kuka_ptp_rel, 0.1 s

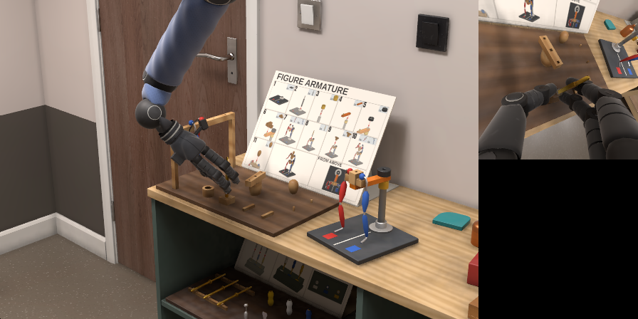R joints 72 50 -124 107 -67 -66 -91, 630 -501 69, 44 -54 -72, -46 -82 33, 9, tips 0 -14 177, 15 23 178, -15 12 179. Torso joints 921. Base. Camera -822 -1634 825, 75 56 -35, 60 -80 -1

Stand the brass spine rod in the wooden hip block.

PTP_REL {A1 -0.10, A2 0.31, A3 0.55, A4 0.17, A5 -0.36, A6 -0.03, A7 -0.18}
GRIP(0.0)
